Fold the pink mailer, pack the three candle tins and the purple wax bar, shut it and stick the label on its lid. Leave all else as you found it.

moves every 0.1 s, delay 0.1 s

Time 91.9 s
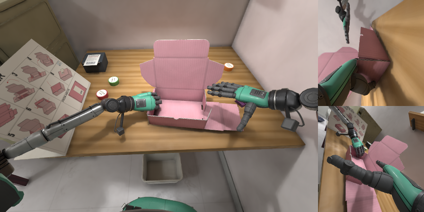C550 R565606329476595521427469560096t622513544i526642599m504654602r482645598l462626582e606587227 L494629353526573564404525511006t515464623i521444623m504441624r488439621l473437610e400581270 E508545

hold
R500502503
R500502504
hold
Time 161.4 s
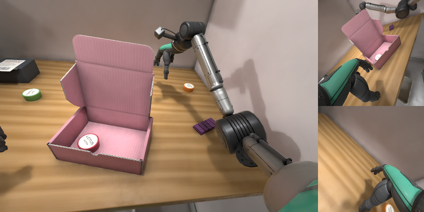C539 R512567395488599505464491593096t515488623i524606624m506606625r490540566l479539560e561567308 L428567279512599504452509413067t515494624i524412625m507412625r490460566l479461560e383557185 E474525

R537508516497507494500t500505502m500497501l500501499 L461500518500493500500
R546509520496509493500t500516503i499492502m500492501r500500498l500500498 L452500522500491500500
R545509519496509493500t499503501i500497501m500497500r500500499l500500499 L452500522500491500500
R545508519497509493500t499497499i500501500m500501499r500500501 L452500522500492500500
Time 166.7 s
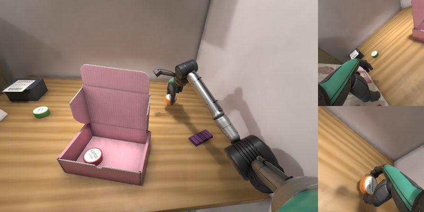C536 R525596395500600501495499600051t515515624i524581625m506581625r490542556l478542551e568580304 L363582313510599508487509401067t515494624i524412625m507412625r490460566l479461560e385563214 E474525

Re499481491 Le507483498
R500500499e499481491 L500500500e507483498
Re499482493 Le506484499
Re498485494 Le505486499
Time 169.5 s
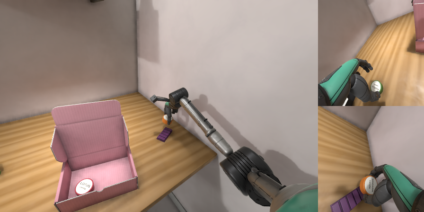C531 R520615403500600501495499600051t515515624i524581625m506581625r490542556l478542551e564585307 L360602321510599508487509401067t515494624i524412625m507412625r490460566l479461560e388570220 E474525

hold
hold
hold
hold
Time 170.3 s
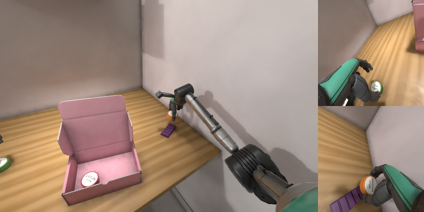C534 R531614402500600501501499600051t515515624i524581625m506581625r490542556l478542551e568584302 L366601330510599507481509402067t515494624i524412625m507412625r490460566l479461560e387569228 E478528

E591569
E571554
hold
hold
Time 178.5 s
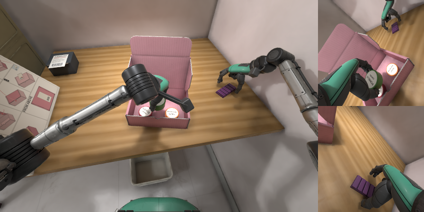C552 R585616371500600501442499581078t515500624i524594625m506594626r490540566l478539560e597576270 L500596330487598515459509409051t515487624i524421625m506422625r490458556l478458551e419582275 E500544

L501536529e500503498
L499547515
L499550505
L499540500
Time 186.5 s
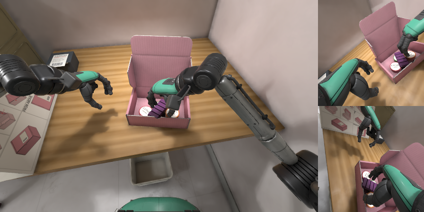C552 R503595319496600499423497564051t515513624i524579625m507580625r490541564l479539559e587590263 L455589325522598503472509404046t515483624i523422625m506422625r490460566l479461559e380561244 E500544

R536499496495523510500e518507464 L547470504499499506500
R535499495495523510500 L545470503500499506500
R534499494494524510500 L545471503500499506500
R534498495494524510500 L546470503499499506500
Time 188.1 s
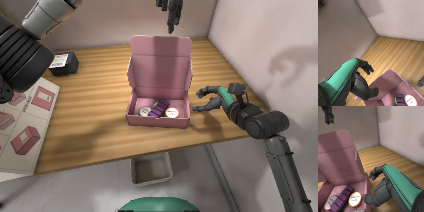C552 R536596329434564538546495589051t515513624i524580625m507580625r490540566l478539560e576604214 L512544359498600495478495403047t515484624i524422625m506422625r490460566l478461559e441533299 E500544

R482516507502507506500e487502496 L504503534498500500500
Re495500498 L501501514
L499501503
hold
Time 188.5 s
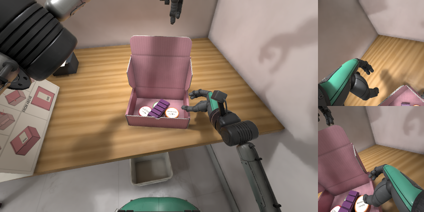C552 R530602333433556548557497582051t515513624i524580625m507580625r490540566l478539560e569605212 L514545373497600491478490403047t515484624i524422625m506422625r490460566l478461559e454526298 E500544

R499500500t500502500i500498500m500498500 L499502500
R499505501t501503500i500499500e505499500 L501511499
R497512501t501511499i500495500m499495499r500500498l500500498e506499499 L502524497
R497515500t500501500i500499500m500499500r500499500l501500500 L502532495
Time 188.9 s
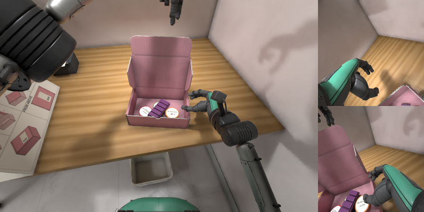C552 R529603333433556548557497582049t515515624i524578625m507579625r490540566l478539560e570605212 L514546373498600492478492403047t515484624i524422625m506422625r490460566l478461559e453528298 E500544

R499515500t500499500i500499500m500499500r500500501 L502532493
R498513499r500500501l500500501 L500521483501500499500
L498509469503500499500
R498506500 L496502461503500499500
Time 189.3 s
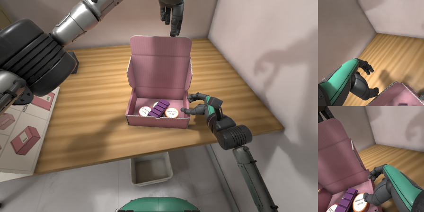C552 R529607334433556549557496582045t515517624i525576625m506578625r490540566l479539560e571605211 L515558369498600493478492403047t515484624i524422625m506422625r490460566l478461559e447537299 E500544

L496501459503500499500
Ri497500500 L496506456504500499500t500501500e474514496
Rm500498500 L496513450505500499500e473516494
L496520448506500499500e474520491
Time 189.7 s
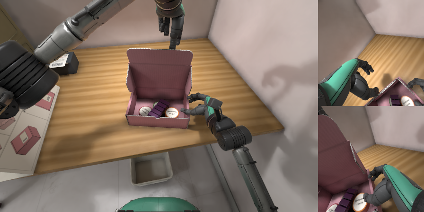C552 R529607334433555550557495582045t515517624i525577625m506578625r490540566l478539560e571605211 L514559354500600498478498402046t515484624i524422625m506422625r490460566l478461559e435544298 E500544

Ri497500501 L496525450507500499500t500502500e477521490
L497526460506500499500t500503500
Ri496500501m500497500 L498525472504501499500t500504500
L499523480503501499500
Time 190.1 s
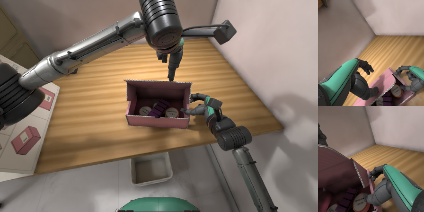C552 R529607334433555550557495582046t515517624i525577626m506578626r490540566l478539560e571605211 L512569332502599510479510403045t515483624i524422625m506422625r490460566l478461559e425553294 E500544

L499523481503500500500t500504500
L499522485505500499500
Ri496500499 L499521491508500498500t500505501
Rt504503500m501496499 L499520498511500498500t501506501
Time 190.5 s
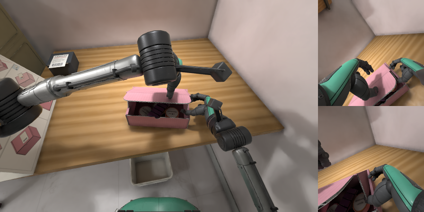C552 R529607334433555550557494582047t512515624i524577626m506578626r490540566l478539560e571605210 L511577325504599515478515404045t514482624i524422625m506422625r490460566l478461559e421559291 E500544

Rt504503500 L500520503513500498500
Rt505502500m501497500 L500519508513500498500
Rt502504500i498498500r500500499l501500499 L501515514511500497500t500501500
Rt501506500i499496500m500496500r500500497l501500497 L501511520508500498500e495501497
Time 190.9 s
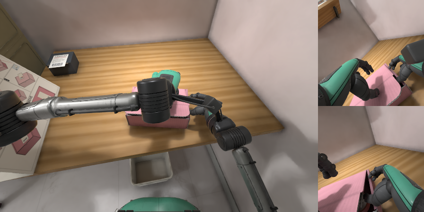C552 R529607334433555550557494582045t515517624i524577625m506578625r490540566l478539560e571605211 L511585324508594532479533408050t515487625i524422625m506422625r490460566l478461559e418563288 E500544

L501508523t500499500e498498500
Rt500503500i498497500m500497500r500500497l501500497 L500504517502500500500e499498501
Rt500499500i498498500m500499500r500500497l500500497 L500502508
Rt500497500i498499500l500501498
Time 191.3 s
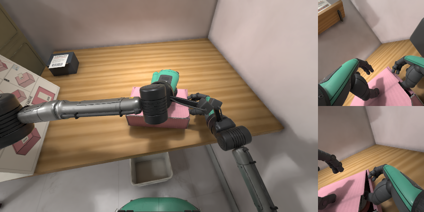C552 R529607334433555550557495582039t515522624i525576625m506576625r490540563l479539557e571605211 L512589332509592539480540411049t515486625i524422625m506422625r490460566l478461559e417563287 E500544

Rt500496500r500501499
Rt500496500i498500500l500501501 Lt499500500
Rm501500500r500501501
Rt500497500r500500502l500500502
L500501502
hold
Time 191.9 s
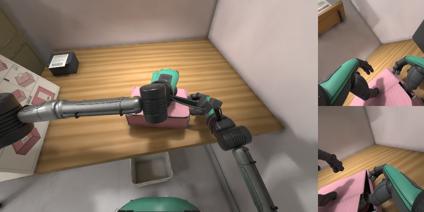C552 R529607334433555550557495582043t515519624i526577625m506577625r490541562l479540556e571605211 L512589332509591540480541411048t515485624i524422625m506422625r490460566l478461559e417563287 E500544

Rr500500501l500500501
L499501501
hold
Rr500500501 L499501499t500496500i500505500m500504500
L499503493t500490500i500510500m500510500
Rl501499501 L499503491t500497500i500501500m500501500
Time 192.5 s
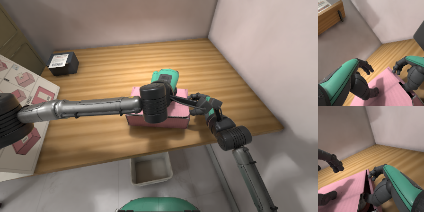C552 R529607334433556550557495582045t514517624i526577625m506577625r490541564l478540558e571605211 L512589332509591540480541411045t515483624i524423626m506423625r490460566l478461559e416563287 E500544

Lt501486497i499507498m500507498r500500498l501500499
R499503501 L500499500t503473491i498515496m499514495r500500497l501500497
R499498501498499500500t501500500 L501497503498500500500t505462484i498522494m499521493r500500497
R504491501m500499500r500500499l500500499 L501497504t504473487i499516495m499516494r500500497l501500497
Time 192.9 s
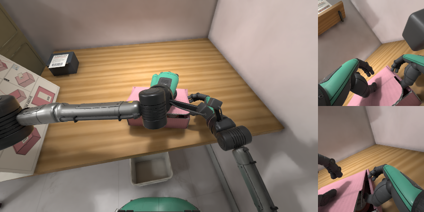C552 R529607333433556549557495582045t514517624i526577625m506578625r490541565l479539559e571605211 L512589330509591540480541411015t516464621i523435624m506434623r490460564l479461558e416564287 E500544

R514485500t501501500 L500500501501500500500t498522508i502492503m501493504r500500502l500500502
R528481498t501500500r500500502l500500501 L499507495506500499500t497530510m501489506r500500502
R542478497t505502501 L498518489514499497500t497534510m501490505
R544479497t506506500 L498528485521499496500t497529505r500500502l500500501e493520486
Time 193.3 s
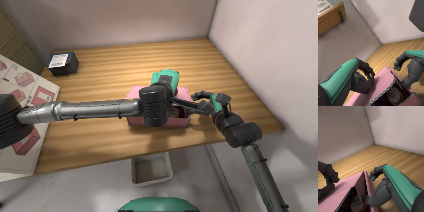C552 R535603333433557548556496583050t510512624i523577625m506577625r491540564l479539558e576604211 L512588330510590541480543412006t517458621i524437624m506438624r490460564l479461558e417564286 E500544

R525489498t501502500 L499529485525500495500t499518502l500500501e496521485
L499526488522500495500r500500501e499519487
L499516492513501497500t500505500
Rt500499500 Lt500501500
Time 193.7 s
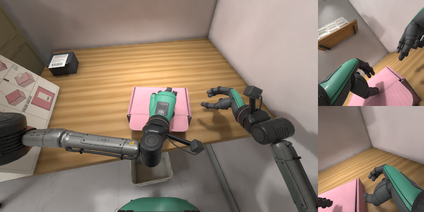C552 R546597332433556548556496583044t515517624i523577625m506577625r491541566l479539559e585600211 L511598326515573567485569429034t514484626i524434625m506435625r490460566l479461560e414572281 E500544

Lt500501500
Lt500501500
Lt501500500
Lt501499500
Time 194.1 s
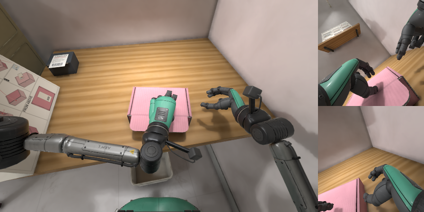C552 R546597332433556548556496583045t515517624i523577625m506577625r491541566l479539559e585600211 L512599325516570569485571432029t514479625i524434625m506435625r490460566l479461560e414573280 E500544

Lt501498500
Lt501498500
Lt501498500
Lt501498500
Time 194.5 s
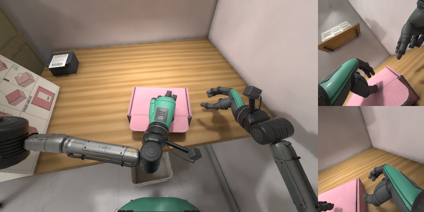C552 R546597332433556548556496583045t515517624i523577625m506577625r491541566l479539559e585600211 L511600325516570569485571431026t515476625i524434625m506435625r490460566l479461560e415573280 E500544

Lt501498500
R500501500 Lt501498500
hold
R498500501499498500500t500496500i500504500m500504500 L501498499500499500500t500504499i500496500m500496500
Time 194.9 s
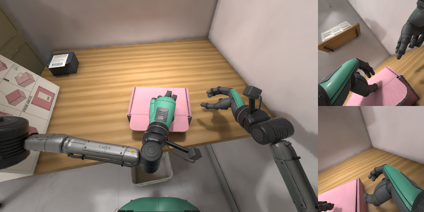C552 R546597332433556548556496583045t515517624i523577625m506577625r491541566l479539559e585600211 L512600325516570569485571432023t516473625i524434625m506435625r490460566l479461560e415573280 E500544

R494500504498492498500t500491500i500510500m500510500 L502494496499497500500t500511499i500490500m500490500
R491500507497486497500t500488500i500512500m500512500 L504491491499496500500t500519499i500486500m500485500
R491500508496483497500 L503492486t500520499i500488500m500488500
R491500507495483497500 L501495481t500517499
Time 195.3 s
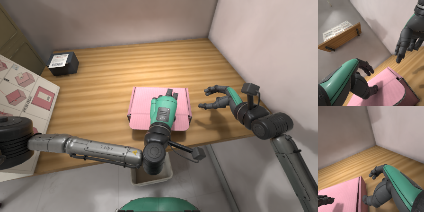C552 R543598333429559539547497588062t515509624i523586625m506586625r491541566l479539559e591599216 L512598323514571569487571431040t516480624i524425625m507425625r490460566l479461560e417574280 E500544

R490499507495483496500t500499500e527483531 L499498479
R489499507496483496500e522483532 L499502480t499506500
R489500507496483497500 L499509485501500500500t499502501
R490502507496486498500 L500515492502500500500t499500501
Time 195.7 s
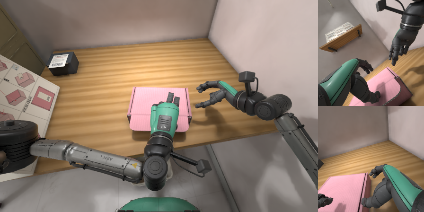C552 R539598336426565517524502597070t515504624i523589625m506589625r491541566l479539559e602592229 L512597315513571569488571430062t515495623i524418625m507418625r490460566l479461560e418577279 E500544

R489507504498492498500 L500519500502500500500t500499501e502504498
R488513501499497499500 L500519505502500500500t500501501e502502500
R490515500 L500517509504500500500
R495513501 L500512512504500499500t500503500
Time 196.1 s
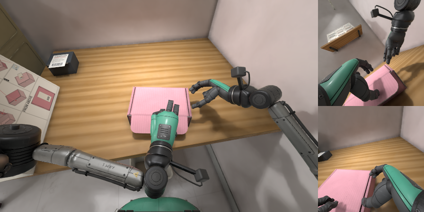C552 R534601337426567504510505599070t515504624i523589625m506589625r491541566l479539559e602590236 L512602314514569571488573432056t514489624i524418625m507418625r490460566l479461560e418578278 E500544

R498513501 L500506512504500499500
R499514500 L500501511t501501500
L500500509
Rt496500500 L499501507t502497500
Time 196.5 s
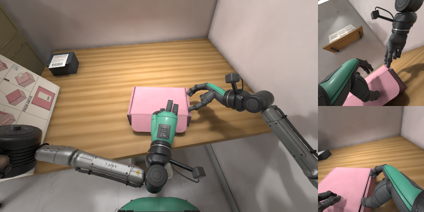C552 R533605338426567505511505599070t518504624i524589625m506589625r491541566l479539559e601592236 L512605317514565574489576436060t514493624i524418625m507418625r490460566l479461560e418579278 E500544

R499507500 Lt502495500
Rt494501500 Lt502493500
R499506500 L500502505502500500500t501492501
R502503501t493501500 Lt501491501
